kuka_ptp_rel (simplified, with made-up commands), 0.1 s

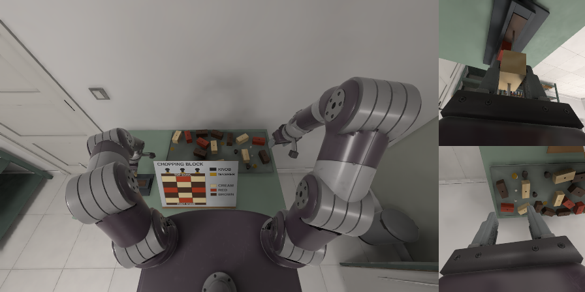R joints 16 14 16 115 21 20 -43, 446 -267 355, 29 5 -96, -16 99 0, 56. L joints 27 25 70 51 132 -37 -63, 393 467 184, -12 44 -89, -97 -24 1, 44. Torso joints 894. Base. Head 0 54. Camera 16 1 940, 58 0 -81, 0 -100 0

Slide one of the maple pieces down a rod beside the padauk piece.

R: PTP_REL {A1 -0.01, A2 0.04, A3 -0.09, A4 0.04, A5 -0.01, A6 0.01, A7 0.02}
R: GRIP(55.4)
L: PTP_REL {A1 -0.01, A2 3.35, A3 -0.13, A4 -2.11, A5 -1.18, A6 0.70, A7 1.46}
L: GRIP(33.7)
